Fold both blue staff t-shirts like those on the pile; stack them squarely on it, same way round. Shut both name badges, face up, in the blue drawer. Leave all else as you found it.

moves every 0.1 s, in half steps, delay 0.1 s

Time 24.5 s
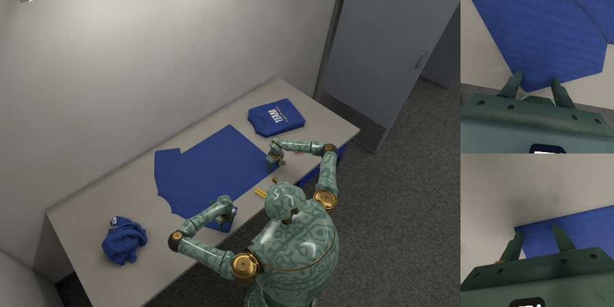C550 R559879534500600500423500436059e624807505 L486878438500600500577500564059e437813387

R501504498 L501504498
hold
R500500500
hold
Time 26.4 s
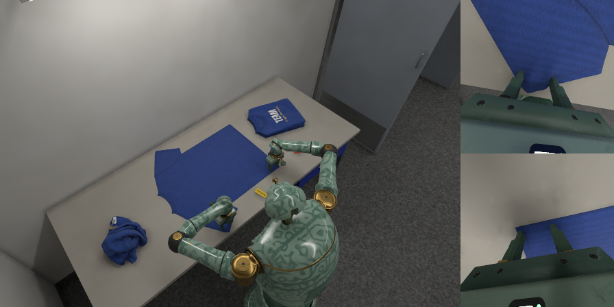C550 R559880534500600500423500436052e623808505 L486879438500600500577500564053e437814387

R501504498500500500493 L500504500500500500493
hold
hold
hold
R500504500498500499493 L501504498499500502494
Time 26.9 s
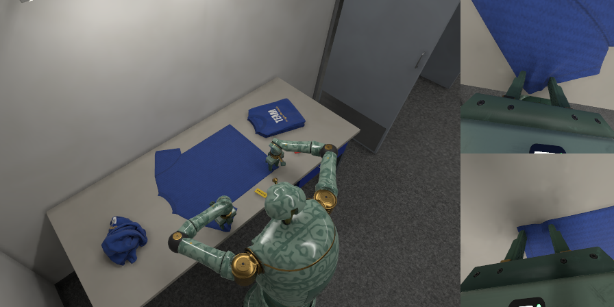C550 R559880534500600501423500436046e624808505 L486879439501600500577499564046e437814386

hold
hold
hold
R501504498499500502493 L498504499498500499492
hold
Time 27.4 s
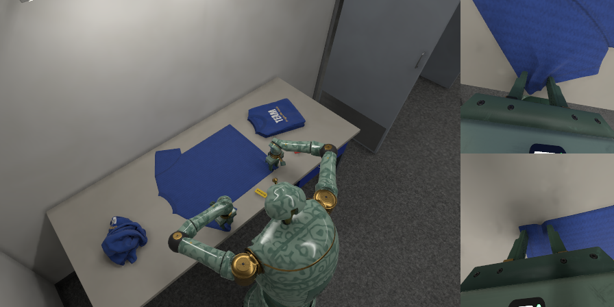C550 R559880535500600500423500436032e623808505 L486879439500600500577500564033e437814387

hold
hold
R501504498498500499493 L501504498500500500494
hold
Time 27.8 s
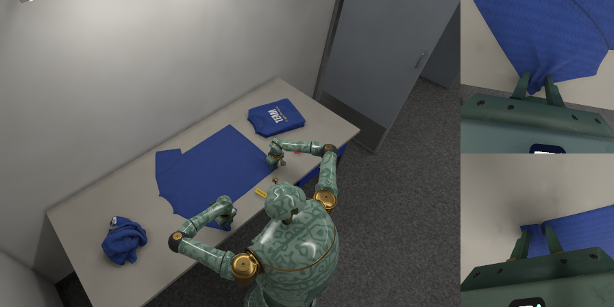C550 R559880534500600500423500436026e623808505 L486879439501600500577500564027e437814387

hold
R501504498500500500500
R501504498500500500493 L498504499499500502493
hold
hold
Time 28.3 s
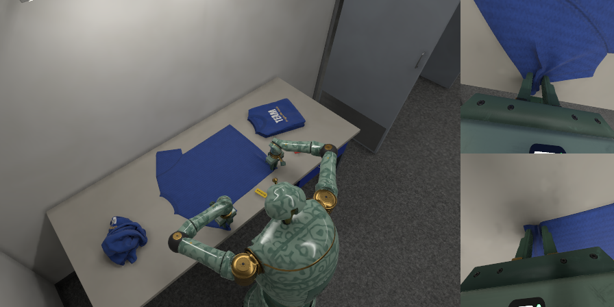C550 R559880534500600500423500436019e623808505 L486879439500600500577500564020e437814387

hold
R502504501500500500493 L501504498500500500492
hold
hold
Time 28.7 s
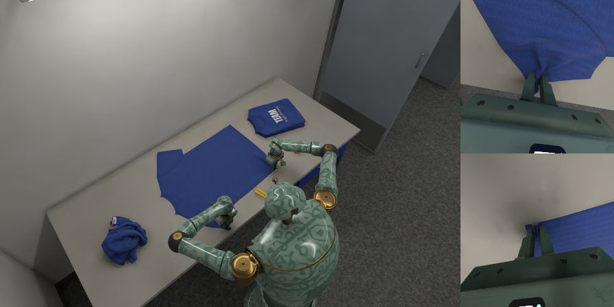C550 R559880534500600501423500436013e624808505 L486879439500600500577500564013e437814387

hold
R501504498498500499495 L499504497498500499496
hold
hold
R500504500500500500500
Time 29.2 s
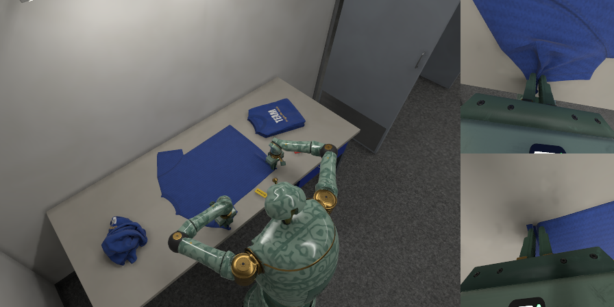C550 R559880534500600500423500436009e623808505 L486879438501600500577499564008e437814387

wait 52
R503488499 L501488498
R504472497 L501472498
R504462497 L502462496499500502495
R505462494 L504460493
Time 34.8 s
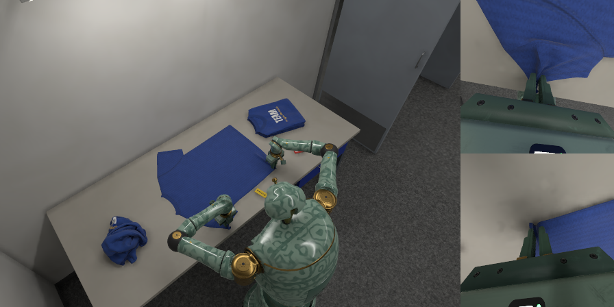C550 R560875534500600500423500436009e625806504 L486875438500600500577500564006e436810387

R505464494 L505462494
R505468494 L505466494
R506470492 L506468492
R507472490 L507468490500500500500
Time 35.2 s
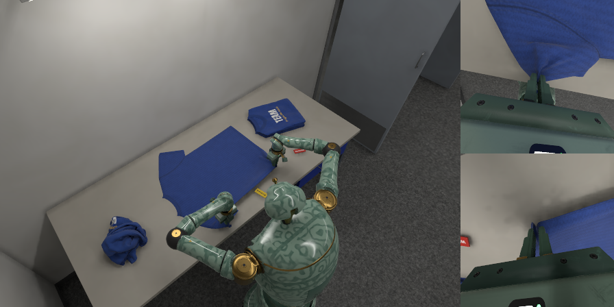C550 R561868533500600500423500436009e627803504 L488867437500600500577500564005e436804387

R509474491 L508470488e498486495
R510476489 L508472488
R511478488 L510474485
R513480487 L513474482
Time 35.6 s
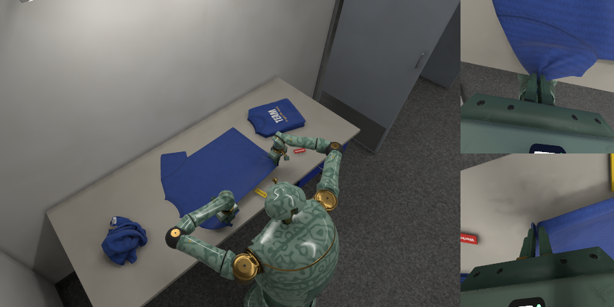C550 R563863530500600500423500436009e630801502 L489861434500600500577500564005e436801386

R515478483 L515474479
R516478481 L517474475
R519482480 L518474473
R519482480 L522476471
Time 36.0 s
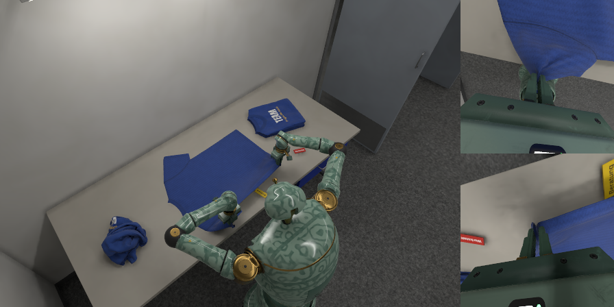C550 R566858527500600500423500436009e634800501 L493855429500600500577500564005e436795385

R521484477 L523478469
R522486475 L523480467
R524486474 L524480465
R522488475 L523482467
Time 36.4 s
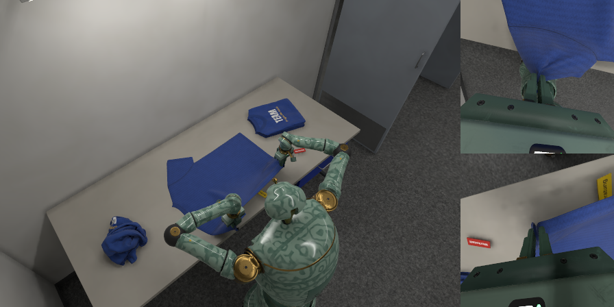C550 R571855522499600500423500436009e639800498 L498851423500600500577500564005e437790384

R514494485 L515490479
R504498496 L505496491
hold
hold
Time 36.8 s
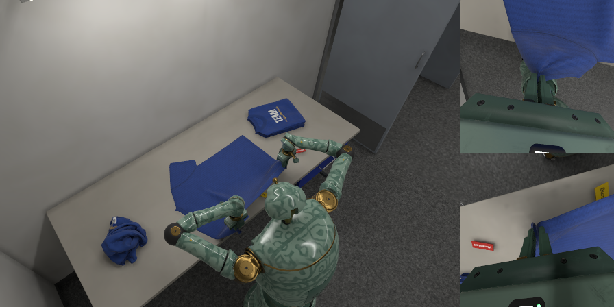C550 R572855520500600500423500436009e641800497 L500850420500600500577500564005e438788384

hold
hold
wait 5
R499500502 L489478517
R498502504 L477458536
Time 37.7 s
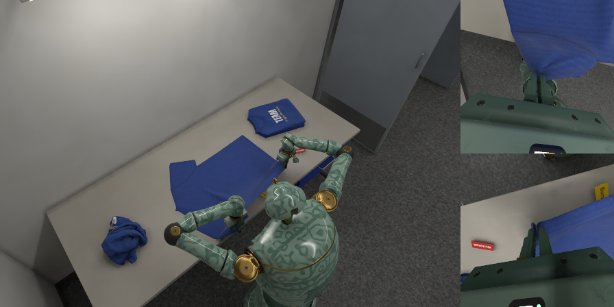C550 R572855520500600500423500436009e641800497 L499848422500600500577500564005e438787384

R496502507 L471454544e504486497
R494502508 L470458545
R492504507 L468466545
R494504508 L468472545
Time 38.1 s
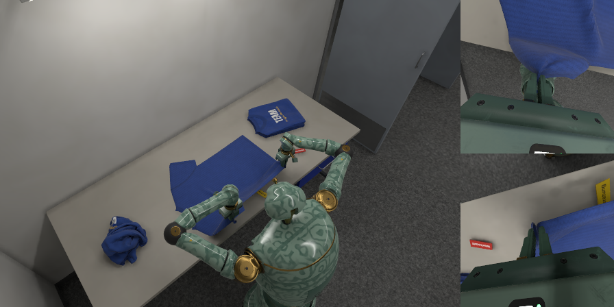C550 R571855521500600500423500436009e639800498 L492839431500600499577500564005e439784383

R493504510 L468480546
R489504512 L467484548
R487504513 L465488547
R487504513 L465490547
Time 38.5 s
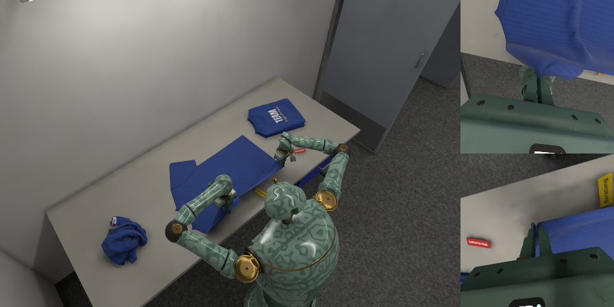C550 R568857524500600500423500436009e637800499 L485835442500600499577500564005e440784386

R486504515 L462494548
R485506517e480492508 L461496550e503518520
R484508519 L460502553
R482508522 L458510557
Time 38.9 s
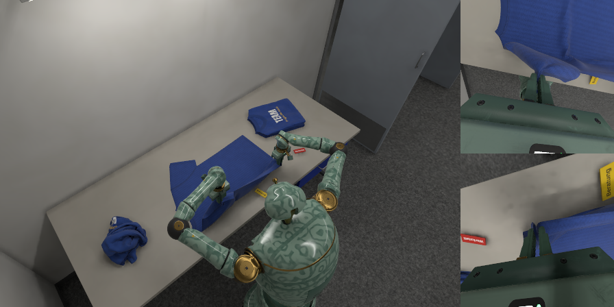C550 R565858528500600500423500436009e632799501 L477835453501600499577500564005e441787391

R481510524 L457516559
R481510524 L457522559
R482512522 L458526557
R482512522 L463530551
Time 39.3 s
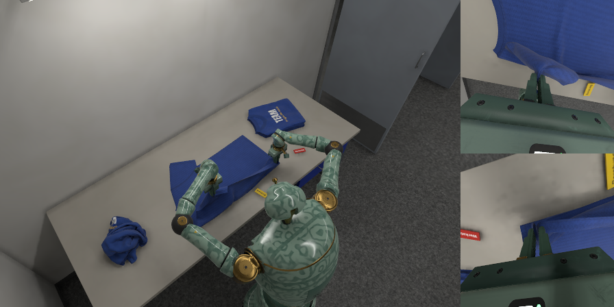C550 R561861533500600499423500436009e626800503 L467839466501600499577500564005e444792398

R484512519 L467532544
R486514515 L469534540
R488514514 L472538537
R488514514 L476540535
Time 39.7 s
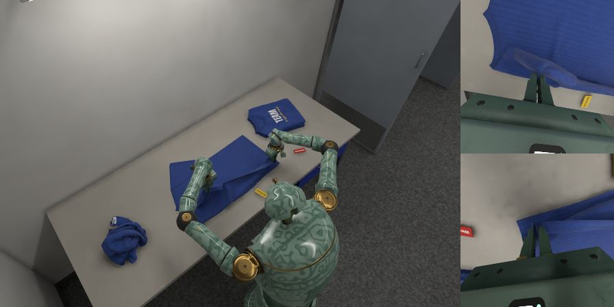C550 R557864537500600500423500436009e622801505 L460847475501600499577500564005e448798404

R488516514 L475542532
R489516512 L476544530
R490516511 L480546526
R492518512 L484544523
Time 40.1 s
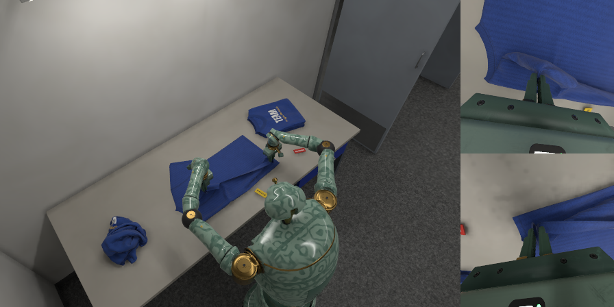C550 R555868540500600500423500436009e618803506 L455857481501600499577500564005e452805410

R492516512 L485540521
R493516510 L486538520
R494516508 L484538519
R492516507 L485538517
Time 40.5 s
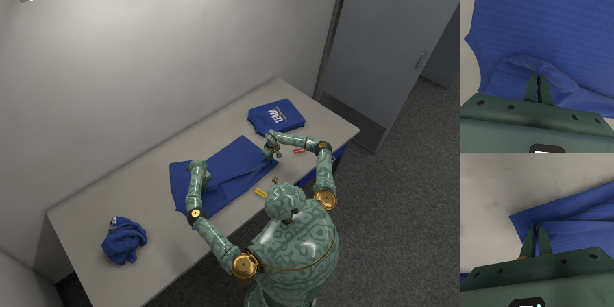C550 R553872543500600500423500436009e615805507 L452865486501600499577500564005e457810414

R492518507 L488538514
R495518506 L489538512
R495516506 L492536512
R496516504 L493532510
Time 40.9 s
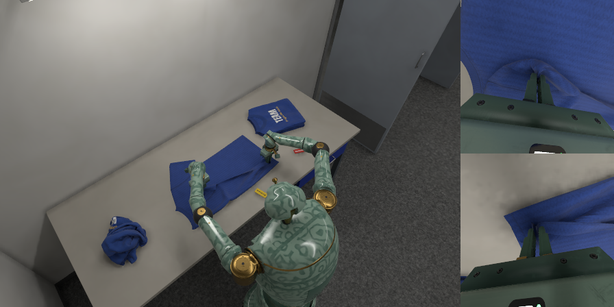C550 R551876544500600500423500436009e612807507 L449874489501600499577500564005e464815418

R499510502 L495520506
hold
hold
hold
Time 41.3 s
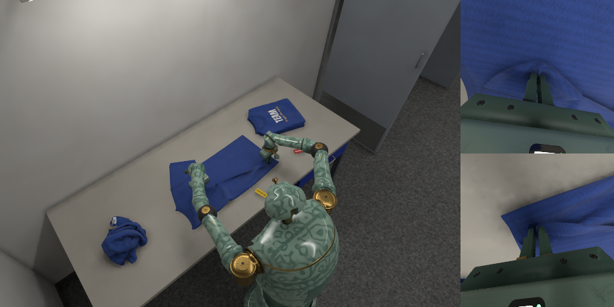C550 R551877545500600500423500436009e612807507 L448877490500600499577500564005e467816420

hold
R506484492500514500500 L511476488
R514470485500530500500 L519454476
R517462480500534500500 L523446467
R517466480500534500500 L526448466
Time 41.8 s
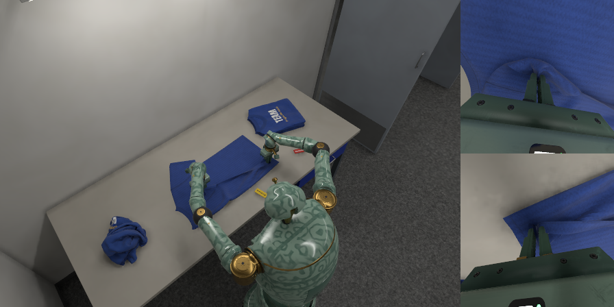C550 R553873543500600500415500448009e616805507 L451871487500600500577500564005e457813414

R517470480500534500500 L527450469
R517472480501536498500 L525452468
R516474481501536498500 L525452468
R516478481500534500500 L527456469
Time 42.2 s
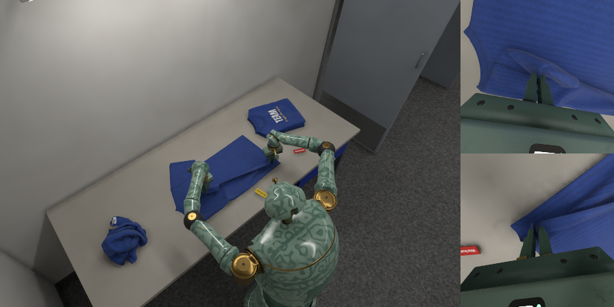C550 R556867538500600501404500472008e621803505 L456860480500600500577500564005e450807407

R517480480500534500500 L528460467
R517482480498536499500 L528460467497500496500
R518484478498538499500 L527460464496500496500
R518486478500536500500 L530462463495500497500
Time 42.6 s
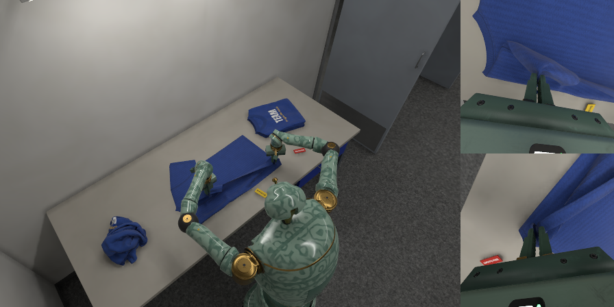C550 R560863534500600500400500498008e626803504 L462852474501600499577500564005e446802403

R518486478500536500500 L530462463495500497500
R516488477500536500500 L529464465496500496500
R515490479500536500500 L529468465496500496500
R513490482498538499500 L528472467496500496500
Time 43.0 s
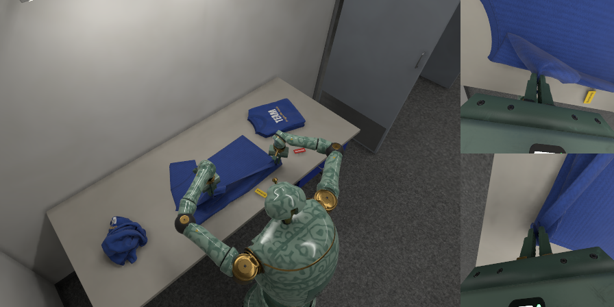C550 R563860529500600501403500525008e631803502 L468844466503600496577500564005e444795399

R512492486498538499500 L525476468495500497500
R508494488500536500500e509494496 L524478470495500497500
R507496490500536500500 L523482471
R505494494500536500500 L521486472497500496500
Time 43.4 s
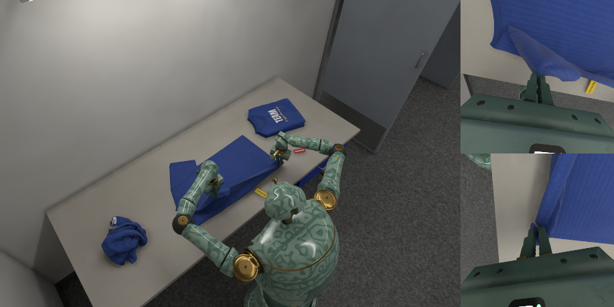C550 R566859527500600500414500551008e634802501 L474839460505600493577500564005e444791396

R504496493500534500500 L521488472
R503496495500534500500 L522488473
R504496496500534500500 L522488473498500499500
R504496496500534500500 L522488473496500498500
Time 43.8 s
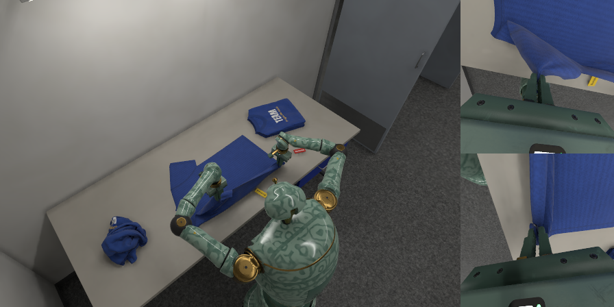C550 R566858526500600500430500572008e635803500 L478837454506599492577500564005e442788393

R503496495500534500500 L520490474
R502498496500534500500 L518492478496500498500
R502498496500534500500 L516492481
R502498496500534500500 L513494484
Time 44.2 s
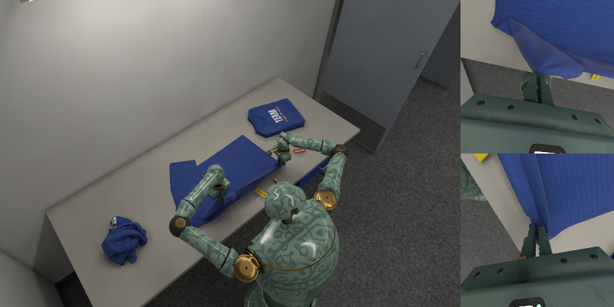C550 R567858525500600500451500587008e635804500 L482835449508599490577500564005e442786392

R502498496500534500500 L509496487499500497500
R501498498501534498500 L506496492
R499500502501534498500 L503500499498500499500
R496502503500534500500 L498502504498500499500
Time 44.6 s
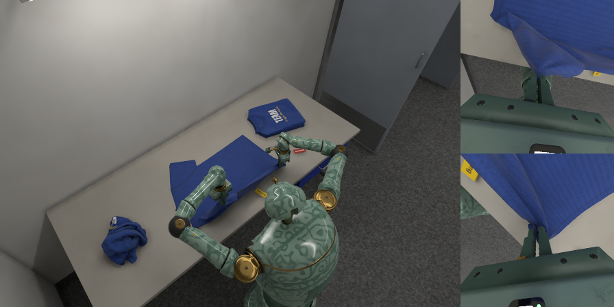C550 R567858524500600501475499597008e635804500 L484835447509599490577500564005e442785391

R494504504500534500500 L495506506
R492504507500534500500 L491510509498500499500
R490506511500534500500 L487514513498500499500
R489508512500534500500 L485516517498500499500
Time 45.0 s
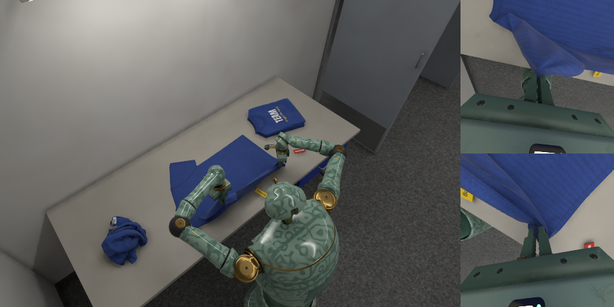C550 R565859526500600500501500600008e633806501 L483837449510599488577500564005e442787392

R487510512500534500500 L485520517
R487510513500534500500e486500506 L485520517498500499500
R487510512500534500500 L484520519
R489510512500532500500 L483524520
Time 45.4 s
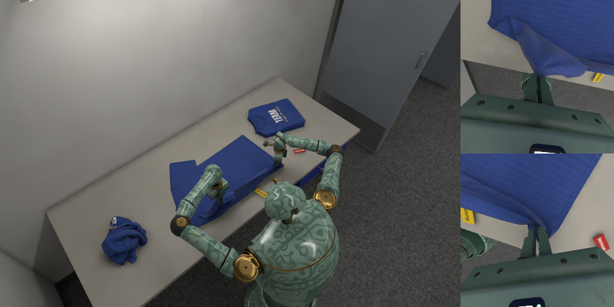C550 R562861529500600500526500596008e629806503 L479841453511598486577500564005e443791395

R487512512500520500500 L482526522500500500500
R487514513502510501500 L479530523498500499500
R487518513 L475536528
R487518513500502500500 L473542531499500497500e508542520
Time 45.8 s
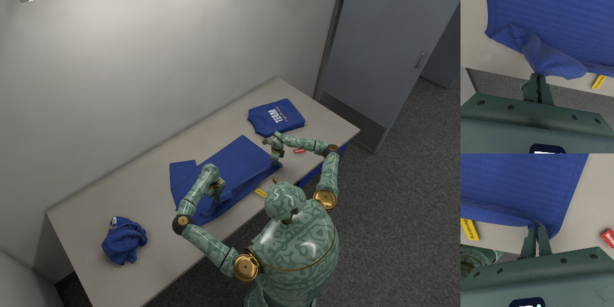C550 R559864532500600500539500592008e626808504 L475847458512598485577501564005e444796399

R488520514500504500500 L475544532
R487520513 L476548530500500500500
R489520512500504500500 L478546527500500500500
R489520512500504500500 L479546523
